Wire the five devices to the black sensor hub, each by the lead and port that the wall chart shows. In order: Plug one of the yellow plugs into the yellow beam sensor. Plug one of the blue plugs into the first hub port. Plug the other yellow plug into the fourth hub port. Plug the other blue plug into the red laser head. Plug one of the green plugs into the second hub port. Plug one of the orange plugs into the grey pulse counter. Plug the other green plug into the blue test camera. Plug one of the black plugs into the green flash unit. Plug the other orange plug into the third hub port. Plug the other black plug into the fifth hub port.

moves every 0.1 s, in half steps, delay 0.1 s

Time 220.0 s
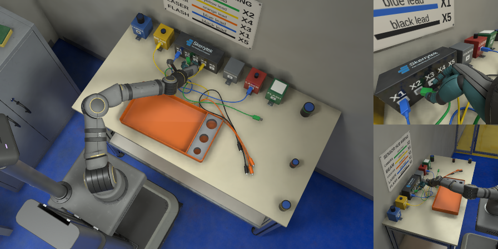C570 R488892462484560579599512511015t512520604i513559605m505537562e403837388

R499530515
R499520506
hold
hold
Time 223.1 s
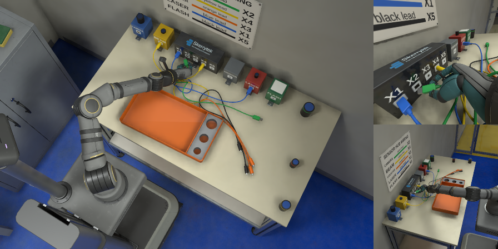C570 R484897462515559579597508475002t507529603i518549606m505538553e398834386

R479498509501548494500
R482498510501548494500
R484500510499546494500
R489502506499534496500
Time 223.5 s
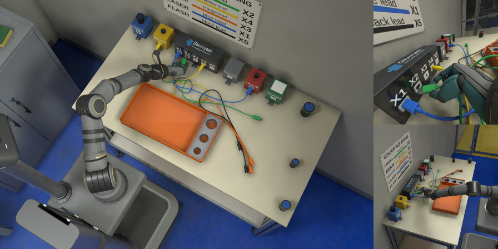C570 R482897463536557574588506453002t507529603i516550606m505538553e402831385

hold
hold
hold
hold
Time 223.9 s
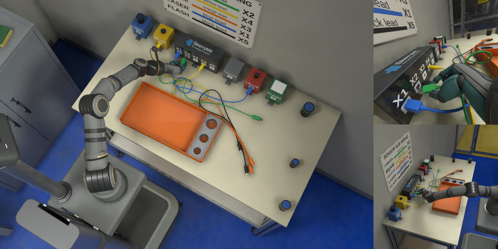C570 R481897464545557569582504443002t507529603i516550606m505538553e403834386

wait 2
R499498496502510508500t507518494i500480491
R497496495505522515500t507516495i500481492
R495494495507530521500i499483493
R495496495507534521500t507515496
R495496497507534521500i495486494
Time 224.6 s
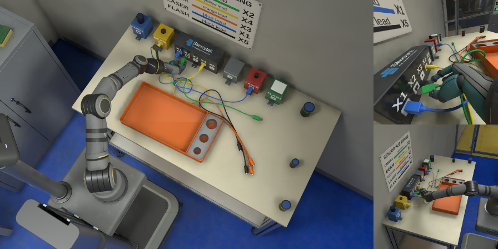C570 R480897463548559565574512434002t507529604i519548606m505538553e407833386

R496496499507534521500t507516495
R498494498507532523500e544518507
R498494500507532523500t505516495
R500492500507532521500e552532505
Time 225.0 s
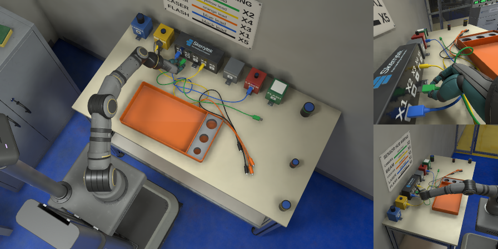C570 R480896463553563557557524421004t509527604i516549606m505538553e414837387

R500492502507532521500e549546508
R503492503508532519500e547562508
R503492505508530519500
R504494499505524515500
